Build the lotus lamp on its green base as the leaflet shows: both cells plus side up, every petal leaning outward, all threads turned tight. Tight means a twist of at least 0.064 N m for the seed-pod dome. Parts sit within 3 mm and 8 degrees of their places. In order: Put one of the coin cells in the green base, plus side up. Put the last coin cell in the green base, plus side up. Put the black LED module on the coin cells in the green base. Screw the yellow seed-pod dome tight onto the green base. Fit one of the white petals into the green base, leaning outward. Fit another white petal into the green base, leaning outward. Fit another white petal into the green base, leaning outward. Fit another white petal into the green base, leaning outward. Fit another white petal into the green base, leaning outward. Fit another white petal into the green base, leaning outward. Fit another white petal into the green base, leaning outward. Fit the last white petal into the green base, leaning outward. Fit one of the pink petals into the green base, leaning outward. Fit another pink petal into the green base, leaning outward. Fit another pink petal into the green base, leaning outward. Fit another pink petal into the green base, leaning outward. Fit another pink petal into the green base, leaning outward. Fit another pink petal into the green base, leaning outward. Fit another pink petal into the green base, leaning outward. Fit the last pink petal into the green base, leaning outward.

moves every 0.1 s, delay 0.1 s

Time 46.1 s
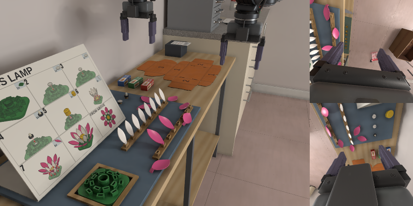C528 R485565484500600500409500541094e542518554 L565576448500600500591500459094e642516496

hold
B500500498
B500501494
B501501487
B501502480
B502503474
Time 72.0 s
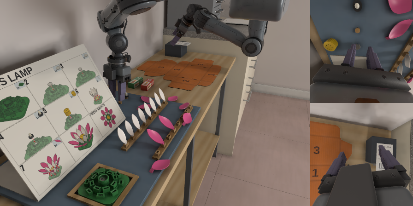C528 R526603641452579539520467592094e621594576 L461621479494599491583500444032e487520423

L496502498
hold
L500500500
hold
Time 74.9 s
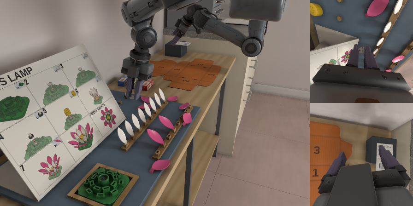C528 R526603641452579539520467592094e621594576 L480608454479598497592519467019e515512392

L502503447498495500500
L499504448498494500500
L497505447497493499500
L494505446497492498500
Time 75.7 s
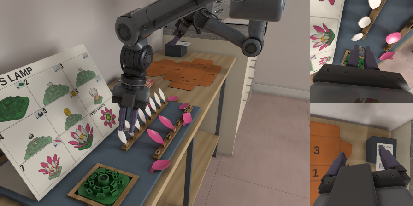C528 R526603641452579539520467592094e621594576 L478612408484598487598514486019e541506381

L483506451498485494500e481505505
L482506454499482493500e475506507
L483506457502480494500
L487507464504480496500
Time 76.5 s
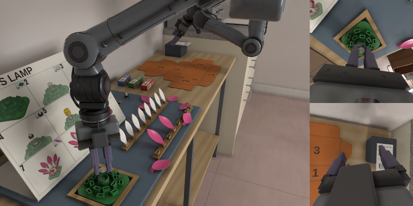C528 R526603641452579539520467592094e621594576 L467618374504599490594500535019e526510386

hold
hold
hold
L499503501
L499505501
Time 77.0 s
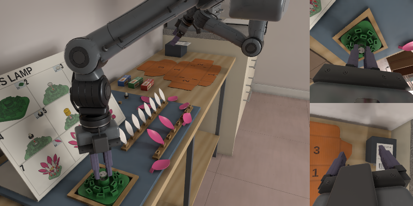C528 R526603641452579539520467592094e621594576 L467620373504599490593500536019e526510386

L500505501
L500504500
hold
L500501499
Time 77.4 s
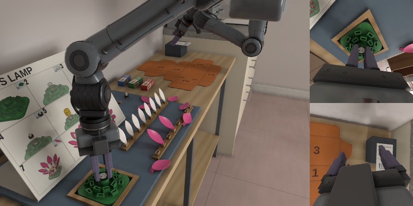C528 R526603641452579539520467592094e621594576 L467622374504599490593500536019e524511387

hold
hold
L500501500500500500506
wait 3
L501501500
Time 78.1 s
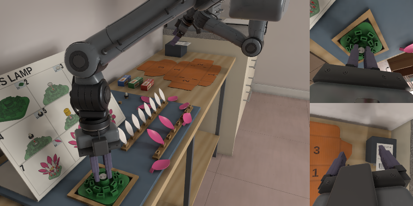C528 R526603641452579539520467592094e621594576 L467622374504599491593500536019e524511387

hold
L500498500503500501500
L500495500508500503500
L500494500508500504483
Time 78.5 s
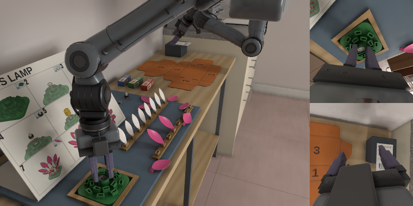C528 R526603641452579539520467592094e621594576 L467622374504600491593500536025e525511386

L500496500504500502500
hold
hold
hold
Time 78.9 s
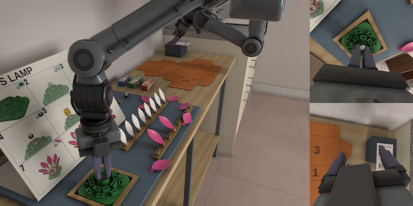C528 R526603641452579539520467592094e621594576 L467621374500600500593500536006e528510385

L501500499
L501502499
L500504500
L500505501
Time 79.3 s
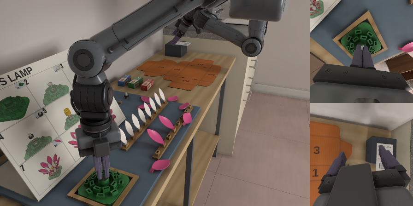C528 R526603641452579539520467592094e621594576 L467621374500600500593500536006e528510385

L501505501
L502505501
L502505501
L503506502
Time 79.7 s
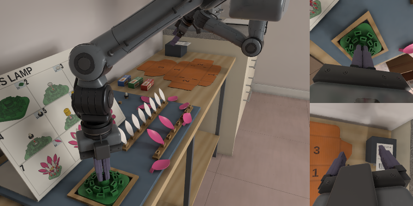C528 R526603641452579539520467592094e621594576 L467623374500600500593500536006e527510386

L503508502
L503509503
hold
hold
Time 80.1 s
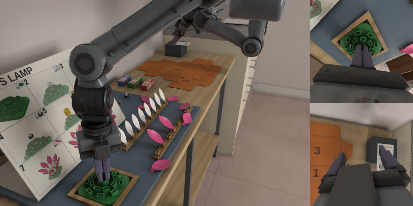C528 R526603641452579539520467592094e621594576 L467623374500600500593500536006e527510385

hold
L502502501
L500495500
L500488504501499500500
L499482511501497500518
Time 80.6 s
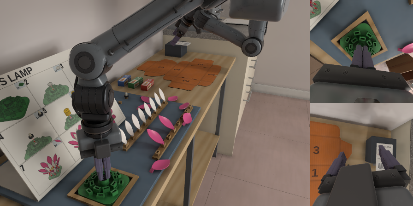C528 R526603641452579539520466592094e621594576 L467621375500600500593500536006e527510385

L502481524502494499500e511500496
L504482537503492498500
L504481546504490498500
L504479549505489498500
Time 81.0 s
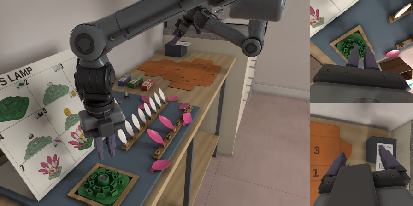C528 R526603641452579539520467592094e621594576 L468613387501600503589497545024e532509384

L503477550505490499500
L504477550506490499500
L504476550506490500500
L503476550506490501500
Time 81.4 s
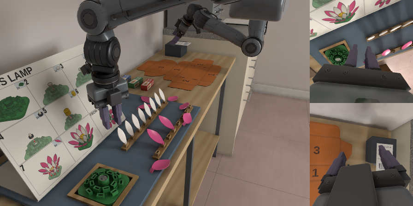C528 R526603641452579539520467592094e621594576 L470603409501599511581492558024e535509383

L502475551507491501500
L502475550508491502500
L501475550507492503500
L502477550506493504500
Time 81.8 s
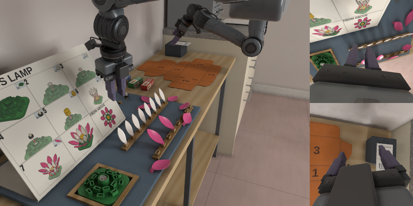C528 R526603641452579539520467592094e621594576 L471592431496598521572489568024e536508382

L502479551506493505500
L503482552505493504500
L504489553503493502500
L505496553501493501500
